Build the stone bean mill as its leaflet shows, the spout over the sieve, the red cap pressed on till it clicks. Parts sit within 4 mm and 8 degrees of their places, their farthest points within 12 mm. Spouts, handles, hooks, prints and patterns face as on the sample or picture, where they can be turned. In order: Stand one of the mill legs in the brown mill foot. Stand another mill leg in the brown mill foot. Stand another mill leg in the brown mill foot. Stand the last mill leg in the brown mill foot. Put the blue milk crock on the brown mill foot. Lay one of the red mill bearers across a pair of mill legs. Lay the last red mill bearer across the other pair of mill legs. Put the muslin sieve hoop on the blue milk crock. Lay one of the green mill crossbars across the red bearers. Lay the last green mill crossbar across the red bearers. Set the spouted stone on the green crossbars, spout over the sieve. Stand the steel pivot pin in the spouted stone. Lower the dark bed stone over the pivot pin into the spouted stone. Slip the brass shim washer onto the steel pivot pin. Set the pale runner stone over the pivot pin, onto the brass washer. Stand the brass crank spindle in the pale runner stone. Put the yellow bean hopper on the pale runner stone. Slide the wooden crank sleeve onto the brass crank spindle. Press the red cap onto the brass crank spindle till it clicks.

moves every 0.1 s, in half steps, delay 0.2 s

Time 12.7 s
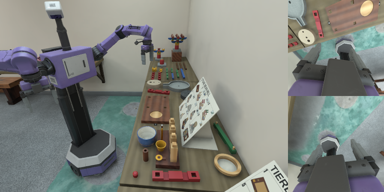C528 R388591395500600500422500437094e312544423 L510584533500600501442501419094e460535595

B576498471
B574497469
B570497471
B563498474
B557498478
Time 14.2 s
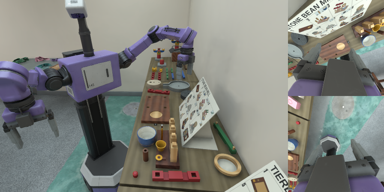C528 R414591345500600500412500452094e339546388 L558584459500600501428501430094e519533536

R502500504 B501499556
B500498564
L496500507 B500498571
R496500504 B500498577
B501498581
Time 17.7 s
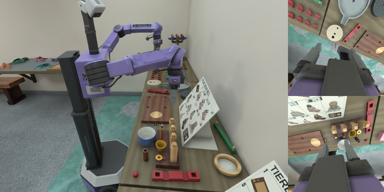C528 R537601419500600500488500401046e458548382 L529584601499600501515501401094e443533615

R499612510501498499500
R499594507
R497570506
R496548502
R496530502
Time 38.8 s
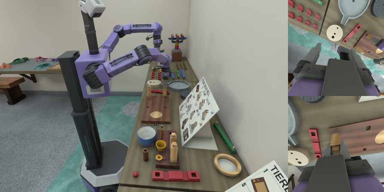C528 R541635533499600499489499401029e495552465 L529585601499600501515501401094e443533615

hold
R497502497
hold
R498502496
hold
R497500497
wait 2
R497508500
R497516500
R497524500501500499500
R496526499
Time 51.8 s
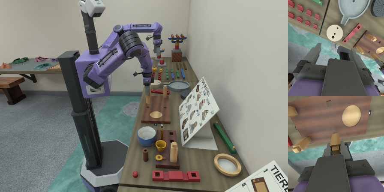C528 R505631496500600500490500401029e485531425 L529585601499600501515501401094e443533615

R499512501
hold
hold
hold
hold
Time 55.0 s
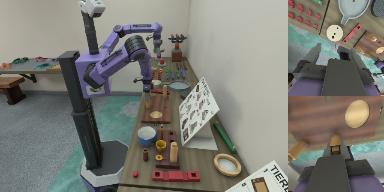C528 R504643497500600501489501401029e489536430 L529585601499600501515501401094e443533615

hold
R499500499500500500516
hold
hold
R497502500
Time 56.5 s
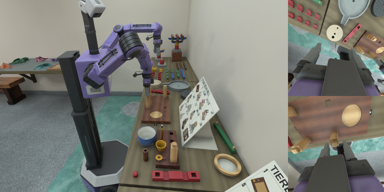C528 R505629494500600501489501401045e485532425 L529585601499600500515501401094e443533615

R529454362e442530381
R530464355e441542386
R532470354e440552393
R531476351e439560403
R530482350e438566413
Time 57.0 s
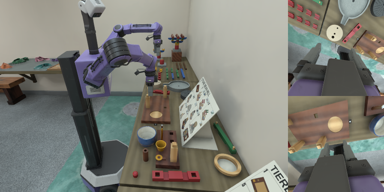C528 R511618471500600502489502401045e472534402 L529584601499600501515501401094e443533615

R531486348e443576422
R531488348e449596428
R531490348e458616436
R530492347496500502500e467622449
R530496344
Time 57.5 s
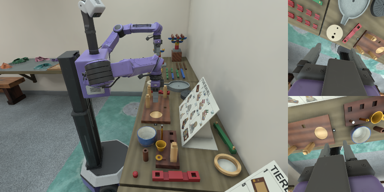C528 R517614443501600502489502401045e458548382 L529584601499600501515501401094e443533615

R530500344496500502500
R530502344
R528504345
R527510347
R527514347
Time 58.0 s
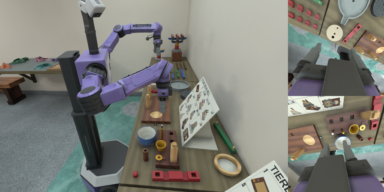C528 R524614415500600501490501401045e449571373 L529584601499600501515501401094e443533615

R527522350
R526530354
R521544374
R516554399
R508556432
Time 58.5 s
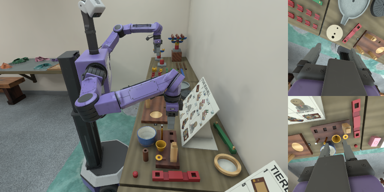C528 R530617387500600501490501401045e446578372 L529584601499600501515501401094e443533615

R501548460
R498534482
R494522495
R494512500
R493506502
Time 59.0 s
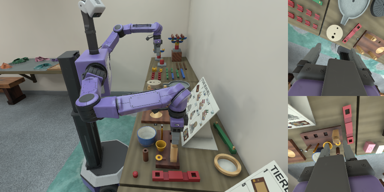C528 R533626376500600501489500401045e446579373 L529584601499600501515501401094e443533615

hold
hold
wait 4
R490498502
R489498503
hold
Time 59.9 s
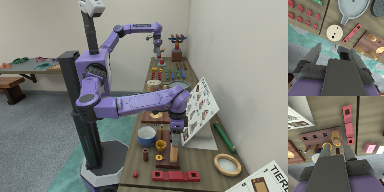C528 R533627376500600500489500401045e446579373 L529584601499600501515501401094e443533615

R492498503
hold
hold
hold
R493508502
R493520502
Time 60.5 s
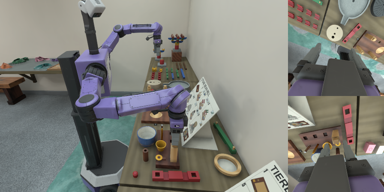C528 R532627376500600500489500401045e446579372 L529584601499600501515501401094e443533615

R493534502
R493544502
R493550502
R493552502
R493548502
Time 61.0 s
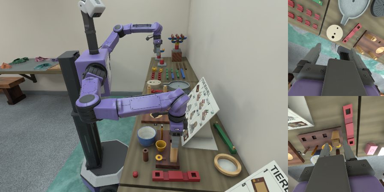C528 R533632376500600500489500401045e446580372 L529584601499600501515501401094e443533615

R493540502
R492530500
R493518502
R490510502
hold
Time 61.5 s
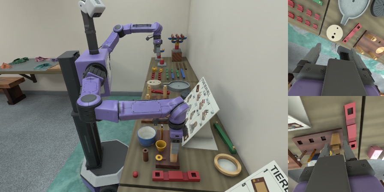C528 R533640376500600500489500401045e446579373 L529584601499600501515501401094e443533615

hold
R493498502500500500460
R493498502500500500460
R493498502500500500464
hold
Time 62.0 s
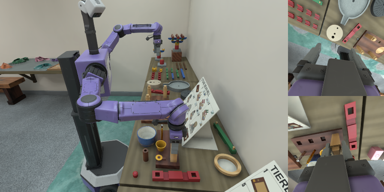C528 R533641376500600500489500401029e446580373 L529584601499600501515501401094e443533615

hold
R490488502
R492478503
R492460506
R494446513
R494432537
R494428567
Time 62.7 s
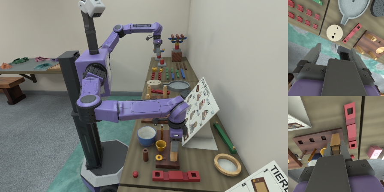C528 R533638376500600500489500401029e446580372 L529584601499600501515501401094e443533615

R496434601
R497442626
R498456640e549420517
R497464647e557416524
R497472650
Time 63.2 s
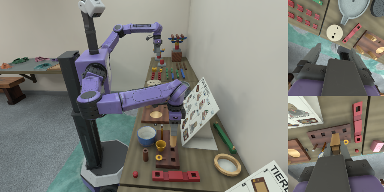C528 R533626391500600499489499401029e448576373 L529584601499600501515501401094e443533615

R499478654
R499484654
R500486656
R500490656e586416572
R500492656e589426580
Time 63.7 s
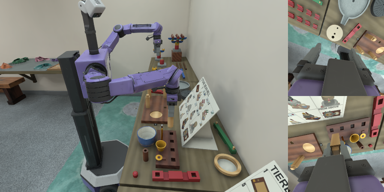C528 R534621419500600499489499401029e457562377 L529584601499600501515501401094e443533615

R500498656
R502500657
R502504657e588450606
R502508657e587462613
R502512657e583474617
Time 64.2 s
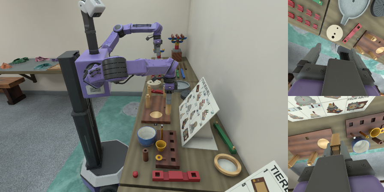C528 R535620448499600499489499401029e471547390 L529584601499600501515501401094e443533615

R503518656e579484624
R504524654e576496627
R503534650e571508628
R502548630
R500560605
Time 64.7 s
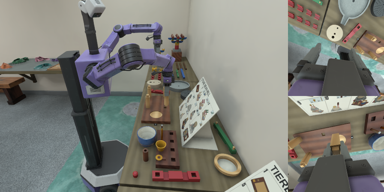C528 R536622477499600499489499401029e485541410 L529584601499600501515501401094e443533615

R500560569
R499552537
R499536516
R499524504
hold
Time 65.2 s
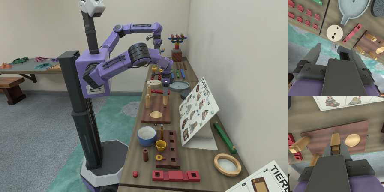C528 R537632493499600500489500401029e493543427 L529585601499600501515501401094e443533615

hold
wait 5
R499502499
R500502497
hold
hold
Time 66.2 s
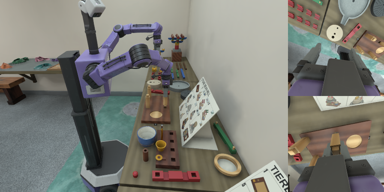C528 R537634494500600500489500401029e494544428 L529585601499600501515501401094e443533615

hold
R496500499
hold
R496502499
R496508499
R494516500
R494524500
R496528502e515530508
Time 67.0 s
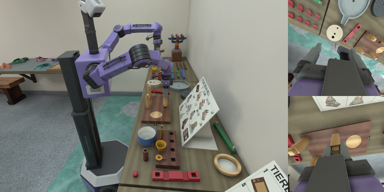C528 R537635493500600500489500401029e494544428 L529584601499600501515501401094e443533615

R497528500e515532508
R499528499e515532508
R499530499e513528509
R498534496e515528513
R498538496500500500500
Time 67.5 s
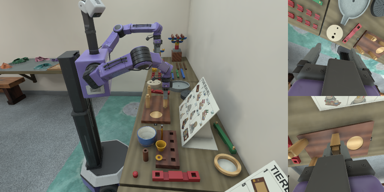C528 R537639493500600500489500401029e495547428 L529585601499600501515501401094e443533615

R500538494
R500534494
R500538494
hold
R500534494
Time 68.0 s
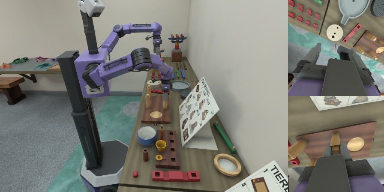C528 R537642493500600501489501401029e496549428 L528584601500600501515501401094e443533615

R498520496
R496506499
R496502499
hold
hold
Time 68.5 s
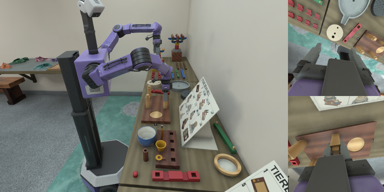C528 R537642493500600501489501401029e496549428 L528584601499600501515501401094e443533615

hold
hold
hold
R496502499499500501516
hold
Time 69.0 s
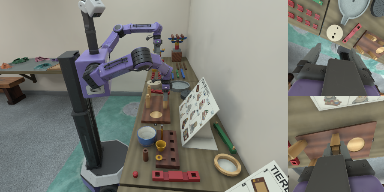C528 R537642493500600501489501401029e496548428 L529584601499600501515501401094e443533615

hold
hold
R497500500
R497492500
R497480500
R497458500
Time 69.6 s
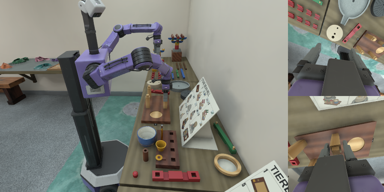C528 R537642493500600500489500401045e496548429 L529584601499600501515501401094e443533615

R497440497e493488493
R491426486
R483424468500500500483
R465436437
R449454406e457484410
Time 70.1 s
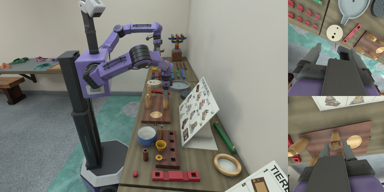C528 R537635493500600500489500401045e494545427 L529585601499600501515501401094e443533615

R437474382e446496390
R432488369e440510382
R430500365e431522382
R429508367e424532384
R429516367e417548386
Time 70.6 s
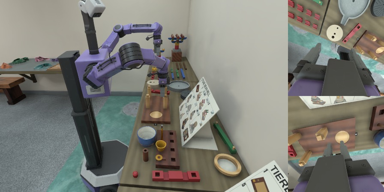C528 R529625477500600501489501401028e484540409 L529584601499600500515501401094e443533615

R428520368e410566387
R427526365
R427530365
R426538370
R430544381e382710437
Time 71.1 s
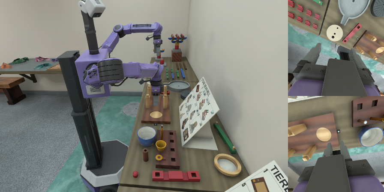C528 R516627451500600501489501401028e465550385 L529584601499600500515501401094e443533615

R439554400e392700468
R449562416e408656495
R463562440
R474554463
R486540482497500500500
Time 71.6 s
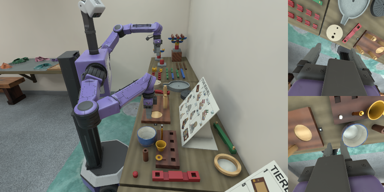C528 R505635430500600502490502401028e440589373 L529584601499600501515501401094e443533615

R491528492
hold
R494508497
hold
hold
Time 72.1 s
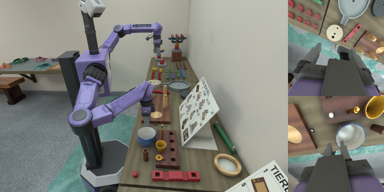C528 R502643426500600500489500401028e434597374 L529584601499600501515501401094e443533615

hold
R494510500
R494520500
R494536500
R494546500e514500502
R494548500e514504502
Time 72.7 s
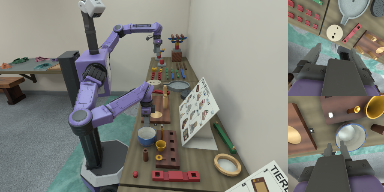C528 R502644426500600500489500401028e433597374 L529584601499600501515501401094e443533615

R494542500
R493532499
R496520499
R494512500
R496506499
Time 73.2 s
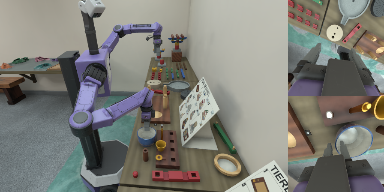C528 R502652426500600500489500401028e432600375 L529585601499600501515501401094e443533615

hold
R494500500500500500472
R494500500
hold
hold
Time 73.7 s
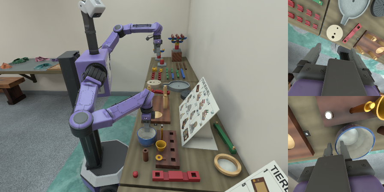C528 R502654425500600500489500401023e432600375 L529584601499600501515501401094e443533615

R494502500
R494494500
R494484500
R494468500
R496452502
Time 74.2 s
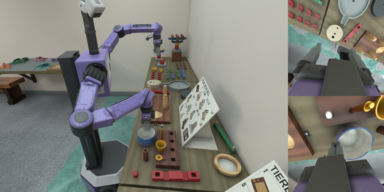C528 R502653425500600499489499401006e433599374 L529585601499600501515501401094e443533615

R498440511
R502434528500498500500
R509436556
R520442585
R529454609e661250536
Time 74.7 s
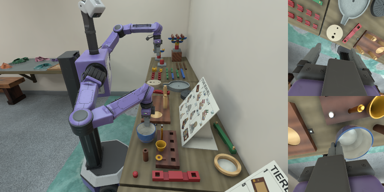C528 R502645427500600500489500401006e435596374 L529584601499600501515501401094e443533615

R535464626e669242578
R537474635e661284614
R536482645501500499500e651340635
R535490647e635392643
R535496647e623430645
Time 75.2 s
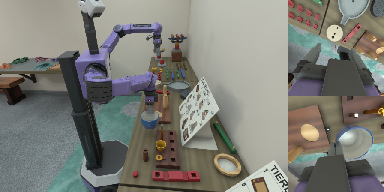C528 R509636445500600499489499401006e459558379 L529584601499600501515501401094e443533615

R535504647e611458643
R533512643
R528528624
R521540599
R513546563
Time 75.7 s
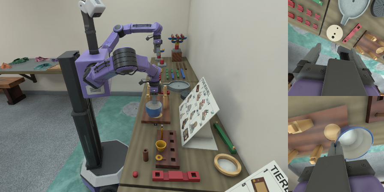C528 R516635472500600499489499401006e481542404 L529584601499600501515501401094e443533615

R505542534
R502532513
R497522503e518524510
hold
hold
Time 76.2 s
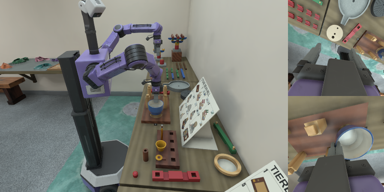C528 R519643485500600500489500401006e490543418 L529585601499600501515501401094e443533615

hold
hold
hold
R499506499497500500500
R500512500494500500500
R501520499493500502500
